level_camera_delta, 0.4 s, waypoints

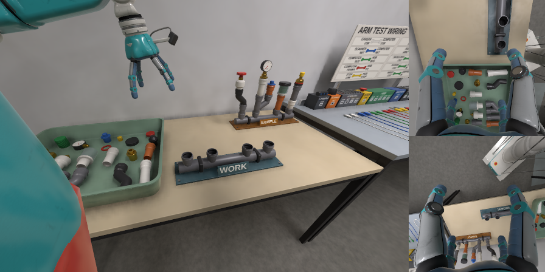R 352 -70 144, 0 100 0, -73 0 68, 126, tips 0 -73 123, 72 0 123, 0 72 123, -72 0 123. L -152 99 437, 14 99 9, 82 -6 -56, 126, tips 0 73 123, 73 0 123, 0 -73 123, -73 0 123. Base. Head 43 33. Camera 397, 0 55 84, 100 0 0

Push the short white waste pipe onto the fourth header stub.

R500500500t500500500i500500500m500500500r500500500 L465505483489497516500 B500500500
